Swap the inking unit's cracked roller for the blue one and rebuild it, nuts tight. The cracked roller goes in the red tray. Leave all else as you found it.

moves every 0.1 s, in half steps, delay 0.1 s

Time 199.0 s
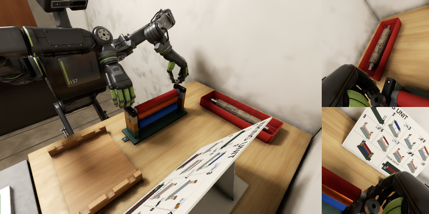C537 R470586368500600500553500415019t511532623i525566625m504565624r488562622l472563609e394531339 L520584412499600500401499510018t521467623i519433625m503435625r488439621l473437609e506533488

R501500497500610500500t509526490i496483495m500493498e571490575 L499496503498610501500t492482493i500514496m501506498
R501500497500608500500t509519494i497486496m500496499 L499496503498608501500t491490497i500509498m501504499
R499500498501604502500t508511498i498490498m501498500 L500496504500604500500t493495498i500506499m501503499
R499502498503588501500t504506499i499494499m500499500 L500496504499590498500t498497499i500503499m500502499
R499502498502558499500t499502500i500499500m500500499e527506533 L500496504497558499500t502499500i500501500m500501500
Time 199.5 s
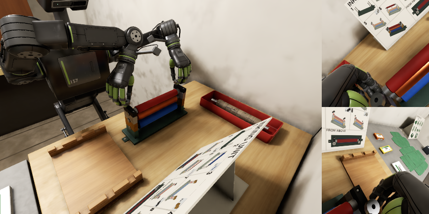C537 R471585368500600499454499411022t515529624i522567626m504564625r488561622l472562609e414531359 L520584413500600500458500591022t515470624i521433625m504432625r488439621l473437609e506553508

R500502500500528500500t497500499i501502500m500502500r500502500l500502500 L500494504498528501500t502500500i499498500m499499500r500498500l500498500
R498500501500510500500t498498499i500504500m500504500r500504500l500504500 L497494504500510500500t501502500i499497500m500497500r500496500l500496500
Rt500494499i500505499m500505500r500509500l500510500 Lt500507500i500496500m500496500r500491500l500491500
Rt502494500i499504499m500506500r500509500l500509500 Lt499507500i500496499m500496499r500492500l500492500
Rt502496501i499500500m500502501 Lm500499500r500494500
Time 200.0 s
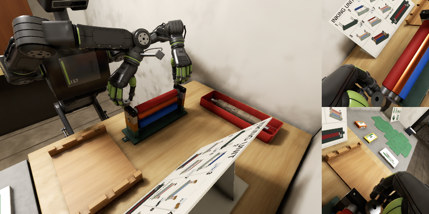C537 R471586368500600499443499418031t512525623i522572625m503569625r488567622l472569609e415530362 L521583414500600500470500595031t517474624i521428626m504428626r488432621l473430609e506554509

Rt502499501 Li500502500m500501500
Lt499500500
R496500500 Lt499500501
R494500501
hold
